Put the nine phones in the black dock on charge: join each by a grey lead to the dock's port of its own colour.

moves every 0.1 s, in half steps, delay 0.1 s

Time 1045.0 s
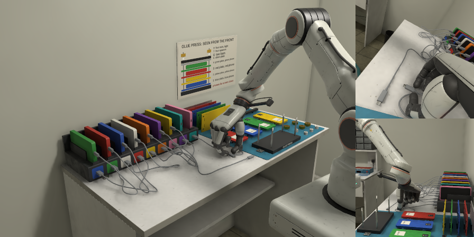C519 R551643541502599485415493447004t525549655i526585657m509561605r486557594l469555584e594520492

R501484488494504496500
R501490486493504491500
R499496488491506491500
R497498492492506495500
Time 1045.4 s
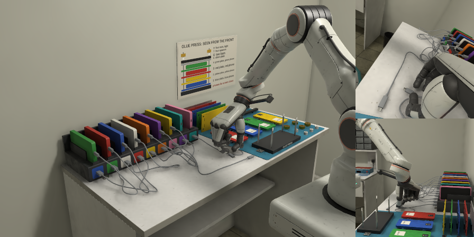C519 R551640539504598482413494450004t525549655i526585657m509561605r486557594l469555584e594518491

R498500496496504498500
R500498498498502500500
hold
hold
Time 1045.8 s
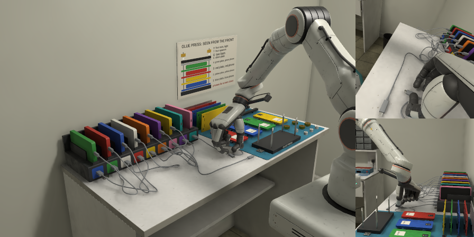C519 R551640538506597478412495453004t525549655i526585657m509561605r486557594l469555584e594519492

R502504498
R504510500500498500500
R504512500500496498500
R502510500
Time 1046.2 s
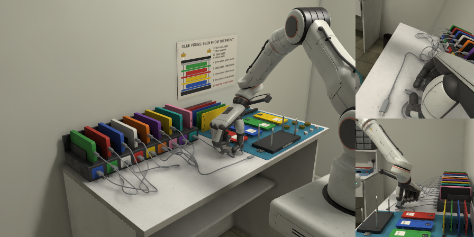C519 R551641538506597478412494453004t525549655i526585657m509561605r486557594l469555584e594520492

R500508500
R500508500
R500508498
Rt499499501
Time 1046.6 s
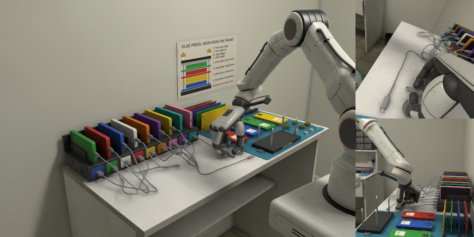C519 R551643539507597478413495452003t525549654i526585657m509561605r486557594l469555584e593521493

R500502496
Rt498498502
hold
Rt498498502
hold
R500504496500500500500t499503501i500495500
R498502496502500498500
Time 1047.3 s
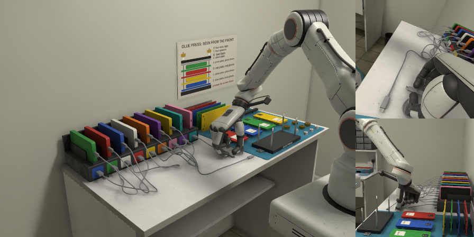C519 R551643539507597478412495452003t525549654i526585657m509561605r486557594l469555584e593521493

R498502496502500496500t499499501i500495500
Ri500495500
R498502496i500499500
R500500496t500502500i501498499m500500499r500500499l501500499
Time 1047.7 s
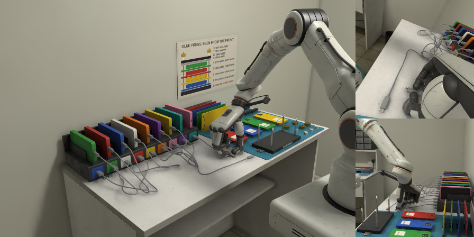C519 R551643539509597479412498452000t525550654i526580657m509561605r486557594l469555584e593520493

Rt500505499i501496497m500500496r500500496l501501497
R500500498t500504499m500499495l501501496
Rm500500495r500500496l501500496
Ri500497499m500500496r500500496l500500497
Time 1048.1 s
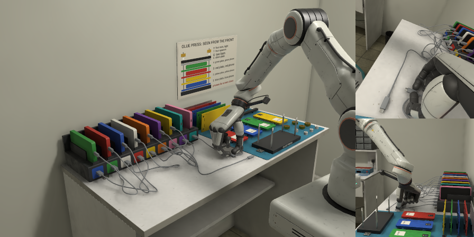C519 R551643539509597479412498452000t525551654i526579656m509561602r486557590l470556582e593520492

Rt500504499i500496499m500500496r500500496l500500497
Ri501496498m500500496r500501496l500501497
R500498498t500506498i501495497m500500496r500501496l501501497
R500494498500500502500i501495498m500500496r499501496l501501497
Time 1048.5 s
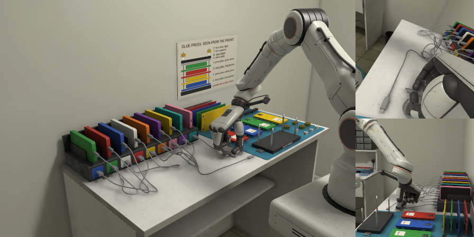C519 R551643539509597479412498452000t525551654i526578656m509561596r486557586l470557577e593520492

R500490500m500501496r499501497l500501497
R502486502500500502500
R504488504502498502500m500501497r500502498l500501498
R506492506m500502498r500502498
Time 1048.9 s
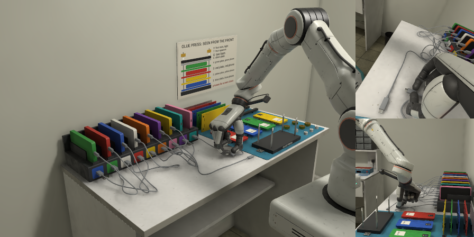C519 R551641539508597479412497452000t524551654i526579657m509562591r486558582l469558574e593520492

R505494508502500502500l500501499
R505496510504500502500r499502499
R504498506
R502498502
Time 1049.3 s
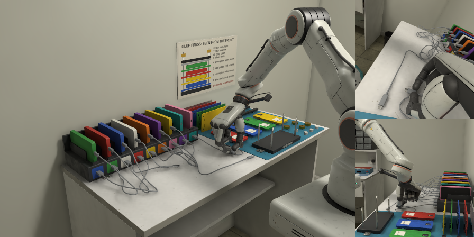C519 R552640541506598481413496451000t524551654i526579657m509564589r486560580l469559572e594519492

hold
hold
hold
R502502498502502502500
R502506498502506502500
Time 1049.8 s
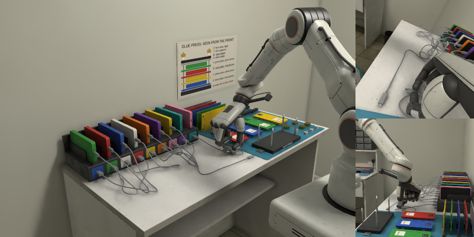C519 R552640542506598482413496451000t524551654i526579657m509564589r485561580l469559572e594520492

R502506498502506502500
R500502498502504502500
R500500498
R500498498500502502500
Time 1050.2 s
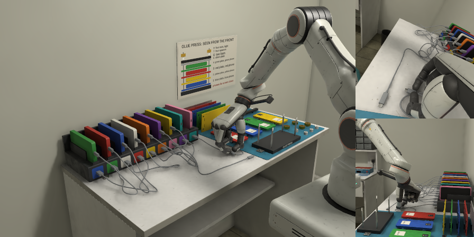C519 R552641542504598483411495454000t524551654i526579657m509564589r485561580l469559572e595519492

R500498500
hold
Rt501504499i501496498
Rt500501499i500499499
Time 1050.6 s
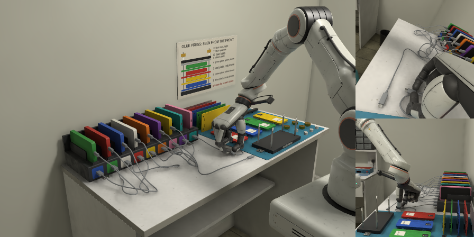C519 R552641542503598482411495455000t524551654i526579657m509564589r485561580l469559572e595519492

R500500498502498500500t500499500i500501500
R500502498504498502500t500498500i500502500
R502502498504498502500t500497500i500503500
R502502498504498502500t500497500
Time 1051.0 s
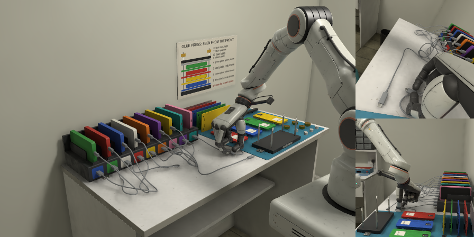C519 R552642542503599484411495454000t524550654i526580657m509564589r485561580l469559572e595519492

R500504500504496504500t500499500
R500504500t500501500i499502500m500499502r500499501l500499501
R502502498502498502500i499503500m500498506r500497504l501497503
Rm500499506l501497503
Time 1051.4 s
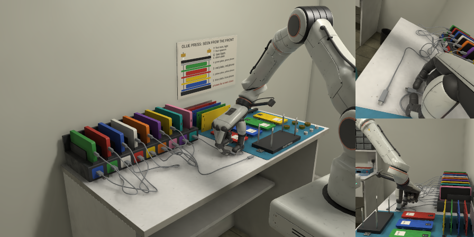C519 R552643542501599486413494452003t524548654i526582657m509564590r485561580l468559573e596519492

Ri500501500m500499508r501496505l502497504
Rm500500507r501497505l501499507
Rm499500507r500500508
Rm500499504
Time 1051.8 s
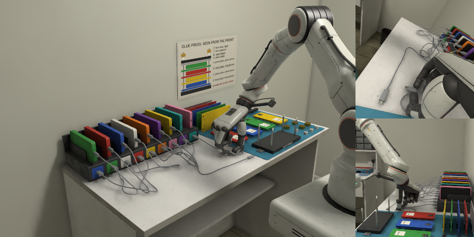C519 R552643542500599486413494452003t524549654i525585657m509562599r486556586l470555578e596519492

R500500498494494496500m500500503r499501505l501500503
R500502500489488491500m500500503
R498504500487484491500
R500502498489484491500l500500501
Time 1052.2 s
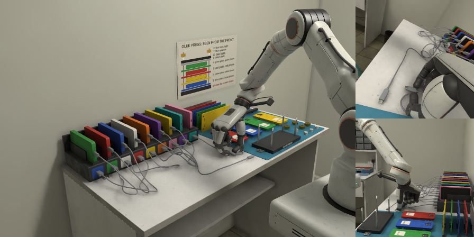C519 R552643542504598482415494448003t525549654i525585657m509561604r486557593l470555584e594522494

R500502498492490495500t500500501
hold
Rt499499501
hold
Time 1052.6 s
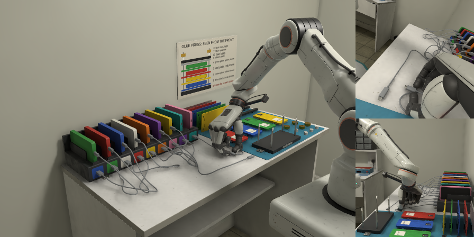C519 R552643542509597477419494442002t525550654i525585657m509561605r486557594l469555585e592527497

Rt499499501
R502502496
R502502494
Rt499499502
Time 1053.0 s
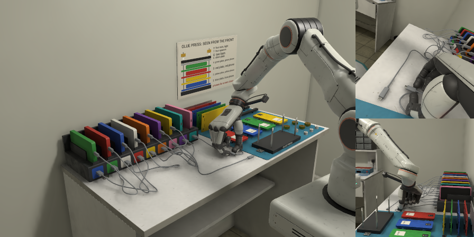C519 R552643542509597477419494442002t525550654i525585657m509561605r485557594l469555585e592527496

hold
R502502496t500498502
hold
Rt500502501i500497500
Rt500504500i500495500
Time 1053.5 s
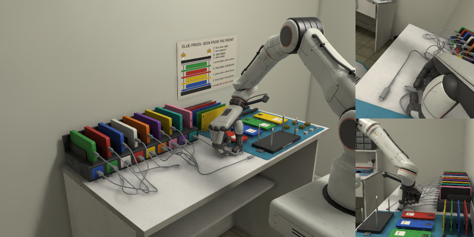C519 R552643542509597478419494442002t524550655i525585657m509561605r485557594l469555585e592526496

Ri501495500
Rt500499499i500499499
Rt501501499i501497498m500500499r500500499l501500499
R500502496t501504498i501496497m500500496r500500496l501501497
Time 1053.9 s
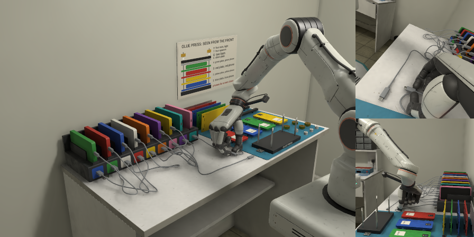C519 R552643541509597477419494442000t524551654i526582657m509561605r485557594l469555585e592526496

Rt501506498i501494497m500499495l501501496
R500502496m500500495r500500496l501501496
R500502498m500500495r500500496l501501496
Rm500500495r500501496
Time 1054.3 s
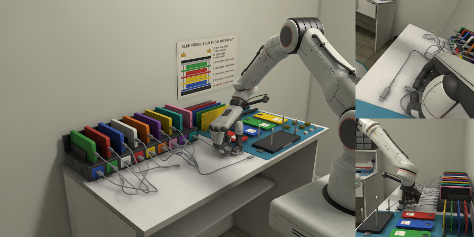C519 R552643541509597477419494442000t524552654i526581656m509561600r486557589l470556580e592526496

Rm500500496r500501496l500501497
Rm500500496r500501496l500501497
Rm500500496r500501496l500501497
hold
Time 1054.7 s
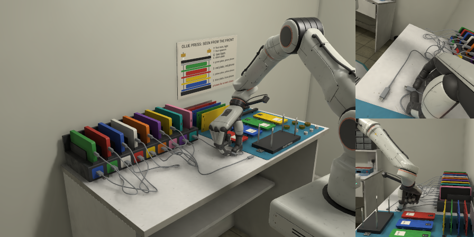C519 R552643541509597477419494442000t524552653i526581656m509561594r486558584l469558576e592526496

Rm500501497r500501497l500501497
hold
R500498498m500502498r500502498
R500492498500502500500r499502499
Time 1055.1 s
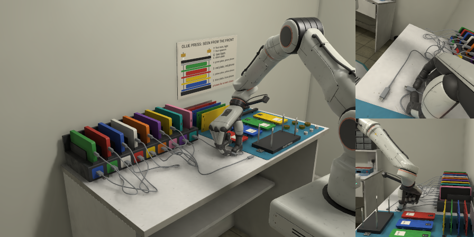C519 R552643541509597477419494442000t524552653i526581656m509562590r486559580l469559573e592526496

R500484498500506500500t501504499r499502499
R502478498500512500500t500502500i500497499
R502474498500518500500i500498500m500500501r500500501l501500501
R502474498500520500500i500498499m500500503r500499502l501499502
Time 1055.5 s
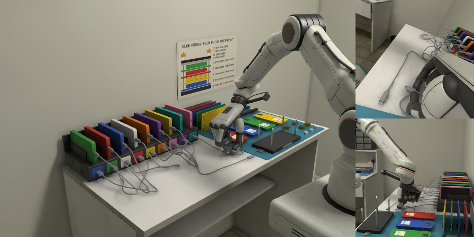C519 R552640541508597477415494447000t524552654i526581656m509564589r485561580l469559572e593524495

R502482500500512500500i501497498
Rt501502499r500500501
hold
Ri500498500r500500501l501500501
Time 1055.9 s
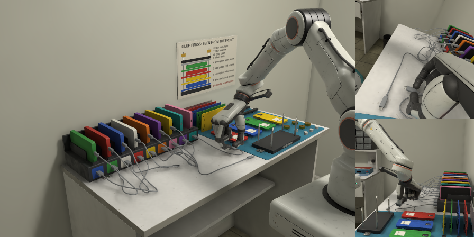C519 R552637541506597476411494454000t524551655i526581656m509563592r486560582l469558574e595520493

R500496498m500499501
R500490498t500503499i500497499
R500484498500502500500
R500482496504514498500
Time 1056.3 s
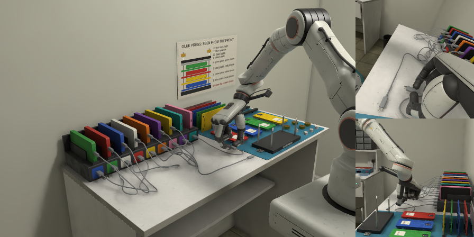C519 R552636541506597476411494454000t524551655i526581657m509563593r486560583l470558575e595520493

R500480494508526499500
R498474494510536499500t501504498m500501499r500500499
R496474494512542499500t501505498i501496498m500501498r500501498l500500499
R495476492514544501500i501495498m500501498l500501498
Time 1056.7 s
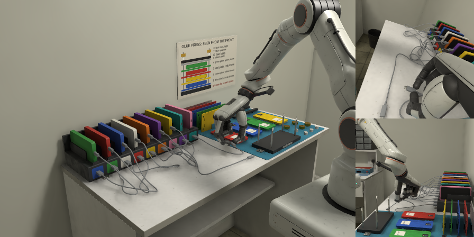C519 R552632541503598480404498474000t524552654i526581657m509563592r486560583l470558575e597512487

R493476491514544503500t501506498i501494498m500500498r500501498
R491478493514544505500i501494497m500500498r499501498
R488482495513544507500t501507497i501493497
R486486495513544507500l500500499
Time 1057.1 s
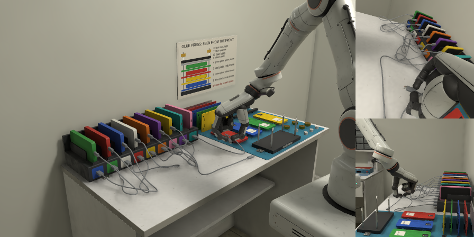C519 R549627540496599490400496507000t524552654i526580657m509563590r486561580l469559573e601500474

R484488497513544507500t501508497
R484490499514544505500
R484490501512544503500
R486490501510544499500
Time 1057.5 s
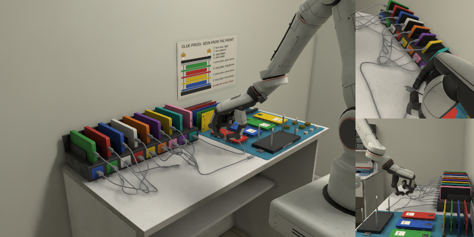C519 R545625541490599502409490539000t524553654i526580657m509563589r485561580l468559572e602493462

R488492501510544497500
R488490503509546493500
R490490501507542489500
R492490499505530488500
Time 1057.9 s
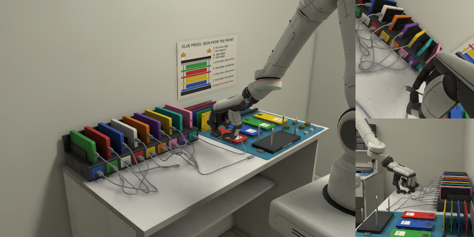C519 R543624542495599510427490567000t524553655i526580657m509563589r485561580l468559572e600489452

R494494500503516490500
R494492502501510492500
R496492502501510492500
R498492504501510492500t501506497
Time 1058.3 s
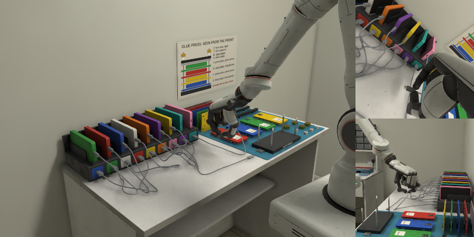C519 R543623542504599511436494577000t524553655i526580657m509563589r485561580l468559572e598488448

R498490506503510492500t501507497
R498492502501510492500
R496488502495518490500t501504498i501495498m500501499r500500499
R494482504487530485500t501503499i501497498m500500501r501500500l501500501
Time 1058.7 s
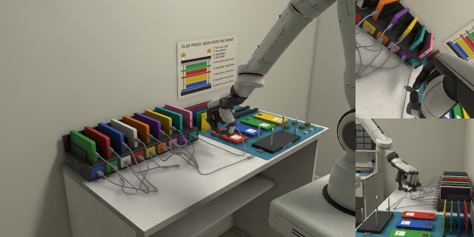C519 R542622543510599511442497582000t524553655i526580657m509564589r485561580l468559572e597487447

R490480499479538484500i501496498r500500501
R486482495475538488500t501505498
R488484495470534496500t501506497i501495497r499500500
R486484495468532503500t501507497i501494497m500500499r500500499
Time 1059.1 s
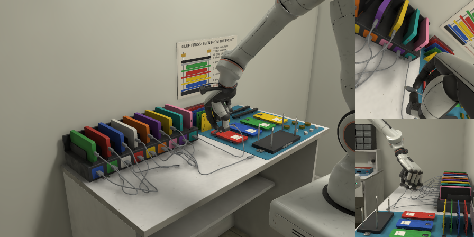C519 R541618542519598491467515593000t525552655i526581657m509564590r485561581l469559573e593489449

R488488497467532507500i501493497l500500499
R488488497467530509500t501508497i501493497
R488490499465528513500
R488490503465528517500
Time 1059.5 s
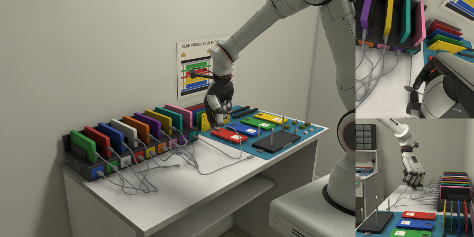C519 R537615539508593464487537592000t525552654i526580657m509563589r486561580l468559572e590492456

R488492505467526517500t501507497
R489492507466526519500
R491494507466528519500
R493496507466530519500
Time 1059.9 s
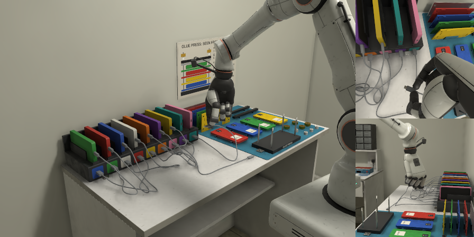C519 R532613539487580441498559581000t524553655i526580657m509563589r486561580l468559572e589497465

R493498507469530518500
R494498506471530518500r500501499
R492498505471532518500
R492498505471534516500
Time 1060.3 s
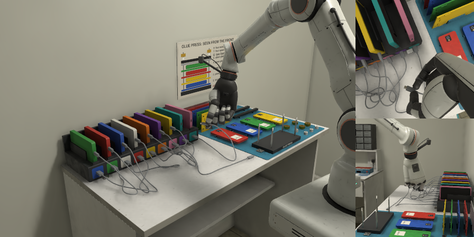C519 R529612540463561430505576564000t524553655i526580657m509563589r486561579l468559572e590502474

R492500503471534514500
R492500503473534512500t501506497i501494497
R490502503473536510500t500504498i500496498m500501499
R490502501473536510500t500503499i500497499m500500501r500499501l501500501
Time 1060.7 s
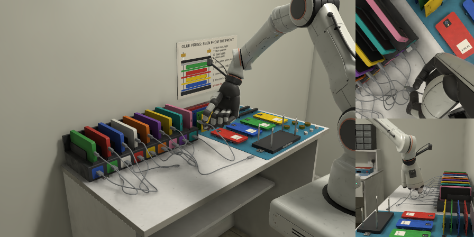C519 R525611541440542432511589545000t524552654i526580657m509564589r486561579l468559572e592506480

R492504501473536510500m500500502r500499502l501500502
R494504502473538510500
R494506502473538510500m500500502
R494508502475538510500l501499501
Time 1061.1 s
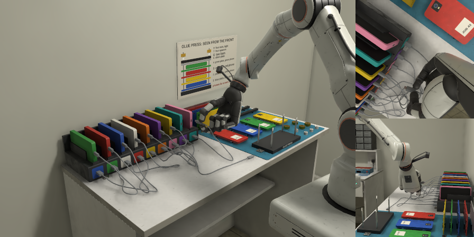C519 R522611542420524445514597521000t524552655i526581657m509564591r486561581l469559574e595508482

R496508502477532506500i501496498r500499501
R498506500482524505500t501505498r499500500l501500500
R500502498490514503500t501504498m500500499
R502500498496506502500m500499500
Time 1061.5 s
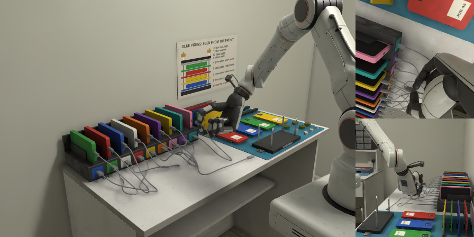C519 R520612544409512461512599503000t524552655i526581657m509564592r486560582l469558574e596508483

Rl501500501
Rm500500501
R500500498
R493500507i500497498m500500501r500499501
R482502521500496498500t500503499m500500501
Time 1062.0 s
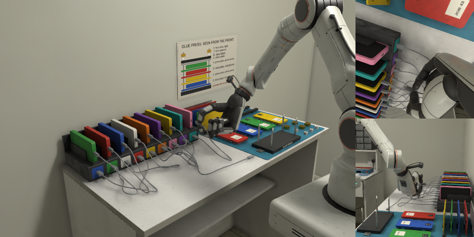C519 R520612544408511462511599502000t524552655i526581657m509563592r485560582l469558574e597508483

R475508532498494498500t501503499m500500502r500499501l501499501
R471514536496494498500
R473520534496494498500i501496498
R476520530496496498500t501504498i501495498m500500499r500501499l500501499
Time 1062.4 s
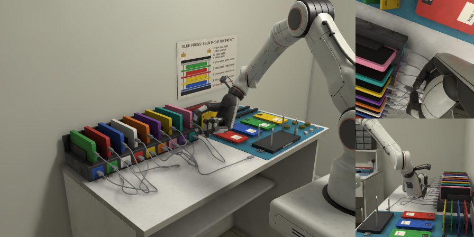C519 R515614550410512459513599501000t524552655i526581657m509563594r485559583l469558575e593515489

R482518523t501505498m500500497r500501498
R489512513500500500500m500501496r500501497l500501498
R494506506i501495498
Rt500504498i500496498r500501498l500501498
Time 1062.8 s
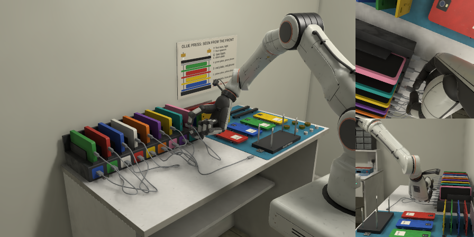C519 R511619555411512456514599499000t525552655i526581657m509563591r486560582l469558574e590524494

Rt500502499i500497499m500500501r500501500l501500500
Rm500499503r500499502l501499502
Rm500499504r500498504l501499503
Rm500499504l501499503
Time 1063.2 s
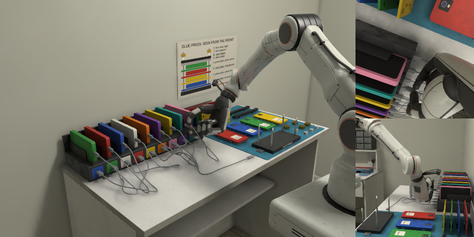C519 R511619556411512456514599499000t524552655i526581657m509564591r486561581l469558573e590524494

Rr500499502
R498498502
R494500506498498500500
R489500507498496502500
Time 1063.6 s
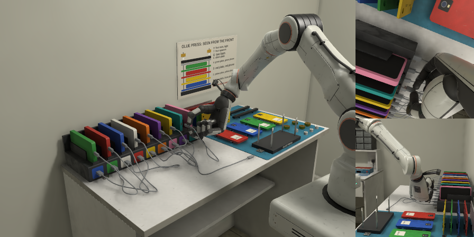C519 R511619556411512457514599499000t524552655i526581657m509562595r486559584l469557576e590524494

R491500507t501503499m500500501r500500501l501500501
R496498506
hold
hold
